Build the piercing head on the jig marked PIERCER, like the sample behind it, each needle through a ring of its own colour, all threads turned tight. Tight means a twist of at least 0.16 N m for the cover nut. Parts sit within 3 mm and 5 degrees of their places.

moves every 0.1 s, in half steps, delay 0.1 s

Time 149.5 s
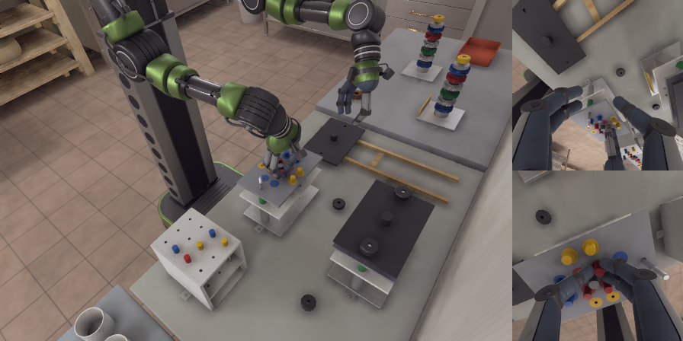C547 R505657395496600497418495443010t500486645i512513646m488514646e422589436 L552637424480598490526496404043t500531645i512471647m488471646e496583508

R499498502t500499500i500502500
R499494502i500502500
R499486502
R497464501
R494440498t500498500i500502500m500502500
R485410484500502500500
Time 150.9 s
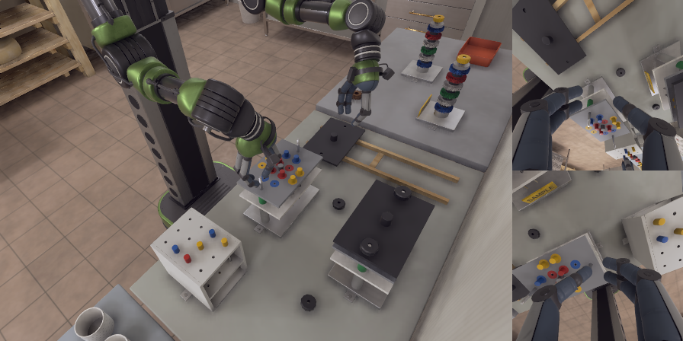C547 R489639373498600499415498447015t500484645i512516646m488516646e417589428 L552637424480598490526496404043t500531645i512471647m488471646e496583508

R409524378501506498500
R421532393501506498500
R433544411501506498500
R455566442
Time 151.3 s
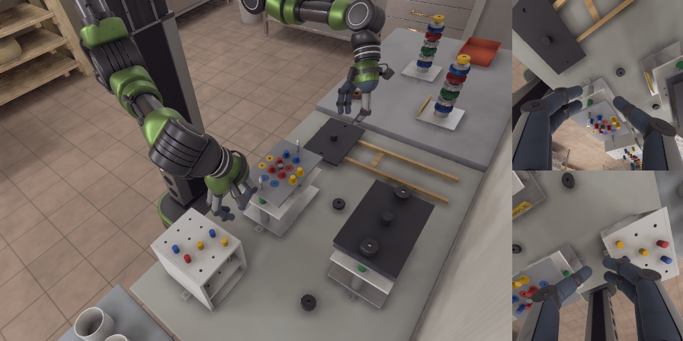C547 R475644352500600501413500450015t500484645i512516646m488516646e414584416 L552637424480598490526496404043t500531645i512471647m488471646e496583508

R475578469
R491574490
R496556499
R499532504
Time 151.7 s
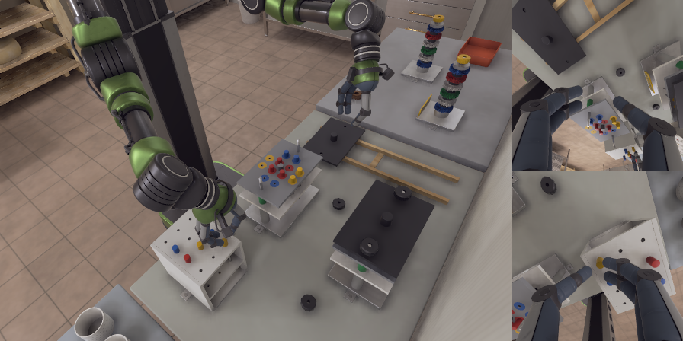C547 R470655346500600501413501451015t500484645i512516646m488516646e415582412 L552637424481598490526496404043t500531645i512471647m488471646e496583508

R499514504
R499504504
hold
hold
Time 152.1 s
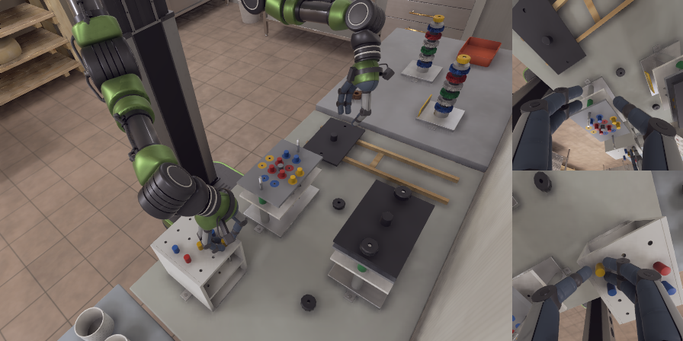C547 R470658346500600500413500451015t500484645i512516646m488516646e415582411 L552637424480598490526496404043t500531645i512471647m488471646e496583508

hold
R499496502t500504500i500496500m500496500
R499494502
Ri500496500m500496500
R499490502t500504500i500496500m500496500
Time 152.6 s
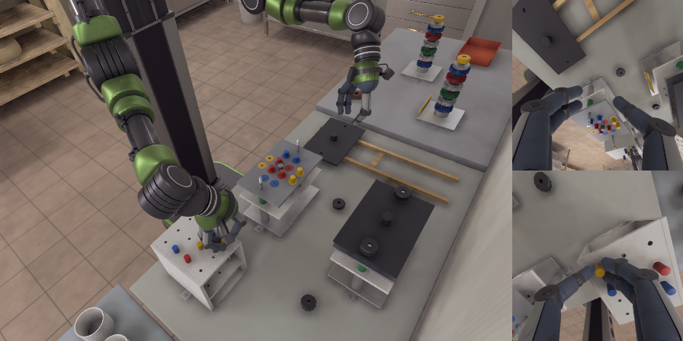C547 R470658346500600500413500451008t500487645i512512646m488512646e415582411 L552637424480598490526496404043t500531645i512471647m488471646e496583508

R499472502i500496500m500496500
R501444503t500501500i500495500m500495500
R500410504i500499499m500499499
R499380504t500505498i500497498m500498498
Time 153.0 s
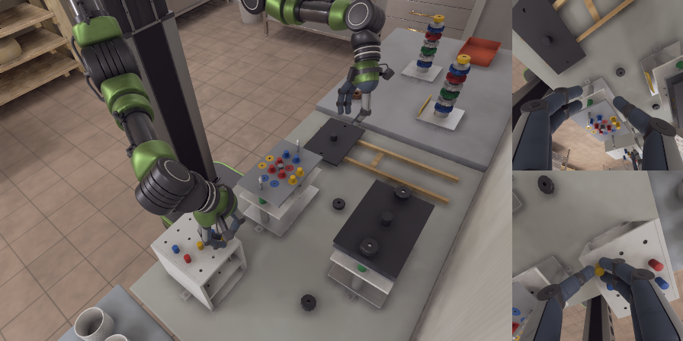C547 R471652346500600500413500451005t500487646i512510647m488510647e414583413 L552637424480598490526496404043t500531645i512471647m488471646e496583508

R499362504t500509496i500496497m500496497
R498356506i500495498m500495498
R501360509i500494498
R504372519
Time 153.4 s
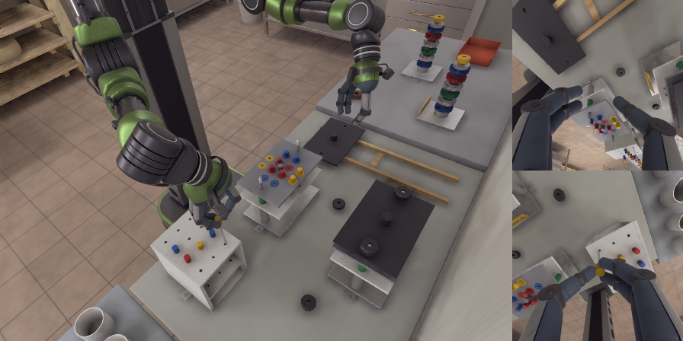C547 R471633346500600500413500451003t500490644i512510646m488510646e414583414 L552637424480598490526496404043t500531645i512471647m488471646e496583508

R515400546
R529430577499500502500t500506498
R540456609499498502500
R548468627
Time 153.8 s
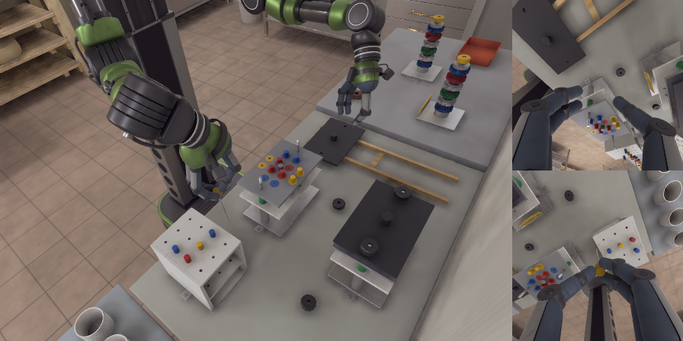C547 R474617355500600499413500451003t500490644i512510646m488509646e415585418 L552637424480598491526496404043t500531645i512471647m488471646e496583508

R551474637499498502500
R552476639499498502500
R553476638
R553476638501498503500
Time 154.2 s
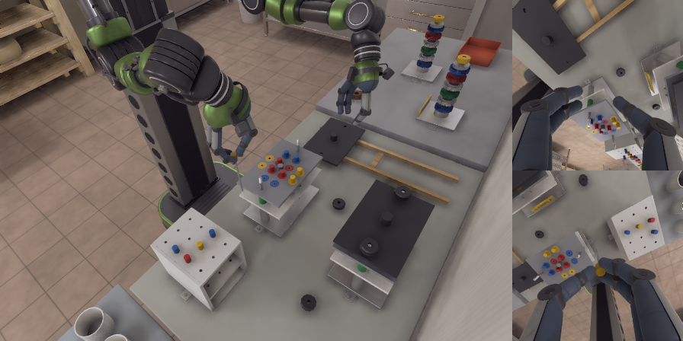C547 R483613376499600499413498450003t500490644i512510646m488509646e415590429 L552637424480598490526496404043t500531645i512471647m488471646e496583508

R553476638501498503500
R550480639
R551492637499498502500
R548512632499498502500
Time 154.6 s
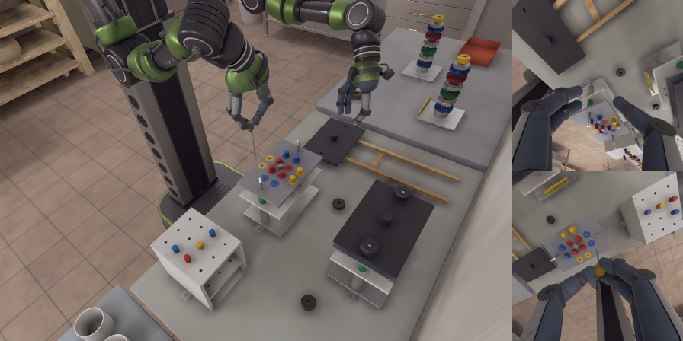C547 R491610397497600498414497450003t500490644i512510646m488509646e416592437 L552637424480598490526496404043t500531645i512471647m488471646e496583508

R540548609
R530580584
R517592551
R507584526
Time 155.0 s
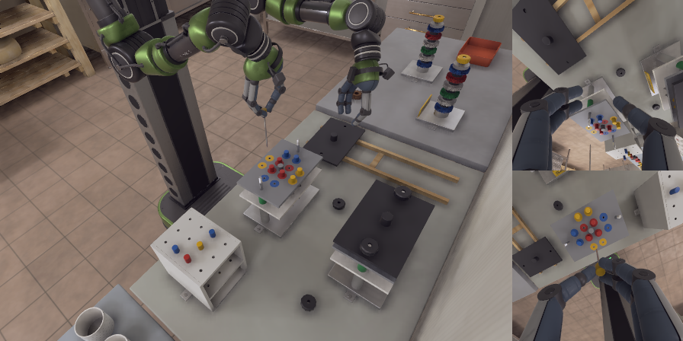C547 R497618411496600498414496449003t500490644i512510646m488509646e415593443 L552637425480598490526496404043t500531645i512471647m488471646e496583508

R500556511
hold
hold
hold
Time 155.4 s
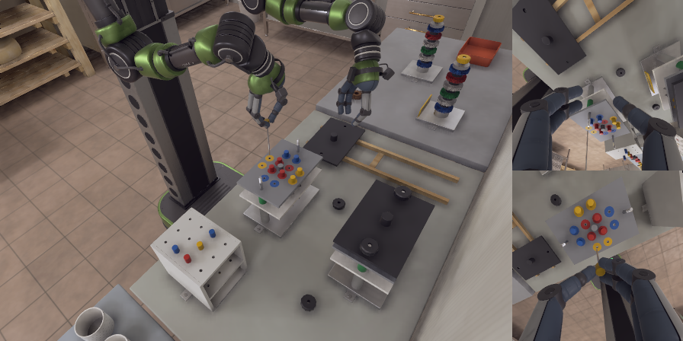C547 R497627413496600498414496449003t500490644i512510646m488509646e412594445 L552637424480598490526496404043t500531645i512471647m488471646e496583508

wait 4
R498500499
hold
hold
R497498501
hold
hold
R498502499i500493497
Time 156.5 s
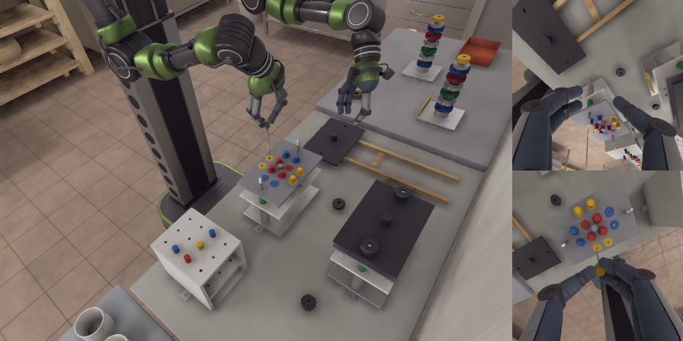C547 R497627413497600498414496449003t500490644i512510646m488509646e411594446 L552637424480598490526496404043t500531645i512471647m488471646e496583508

R497506497
R497508497
R497508497
R498510499
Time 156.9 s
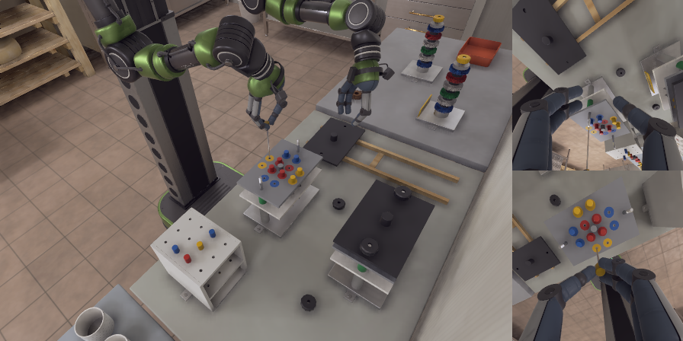C547 R497628412496600498414496449003t500490644i512510646m488509646e411595445 L552637424480598490526496404043t500531645i512471647m488471646e496583508

R497512501
R499510502
hold
hold
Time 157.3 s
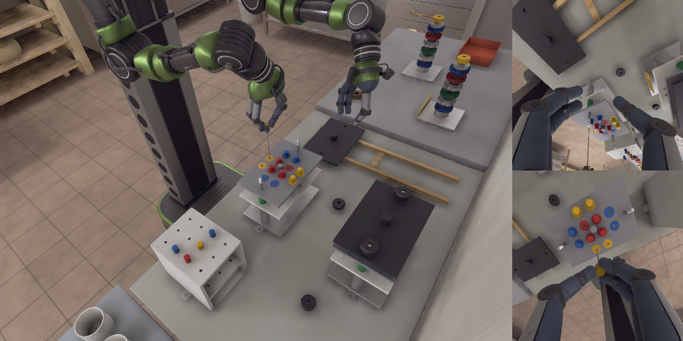C547 R497630412497600498414496449003t500490644i512510646m488509646e411595446 L552637424480598490526496404043t500531645i512471647m488471646e496583508

R497500501
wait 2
R496518505498500499500
R497538507496500499500
R496558509
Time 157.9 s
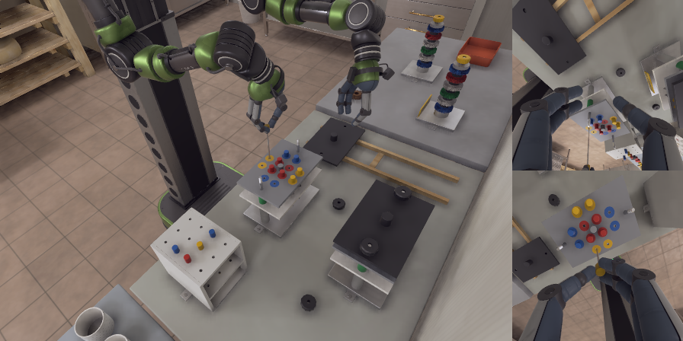C547 R497631412497600498414496449003t500490644i512510646m488509646e411595446 L552637424480598490526496404043t500531645i512471647m488471646e496583508

R498568506
R499578504
R499582502
R499582502499498502500
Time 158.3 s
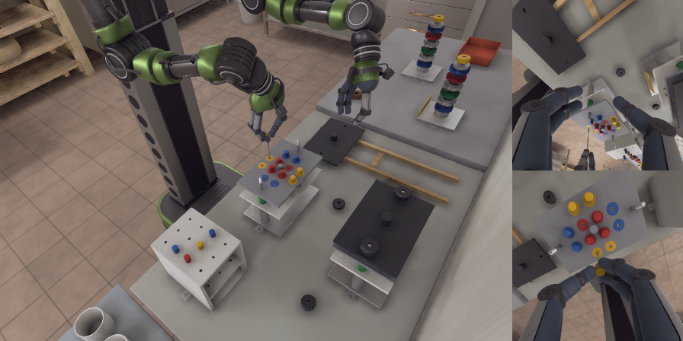C547 R497642413497600497414496449003t500490644i512510646m488509646e408595448 L552637424480598490526496404043t500531645i512471647m488471646e496583508

R497576501
R497560501
R497544501
R499526502
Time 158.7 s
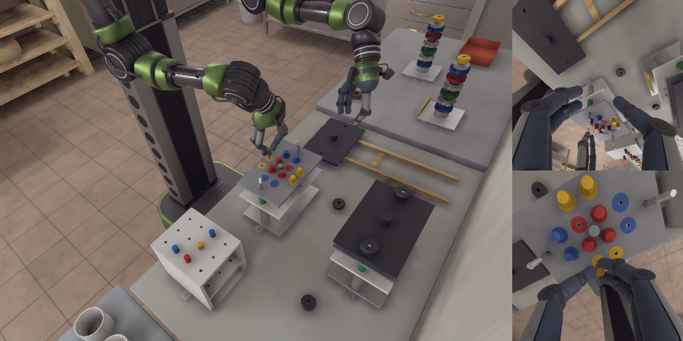C547 R497654413496600497415495448003t500490644i512510646m488509646e408595448 L552637424480598490526496404043t500531645i512471647m488471646e496583508

hold
hold
hold
hold
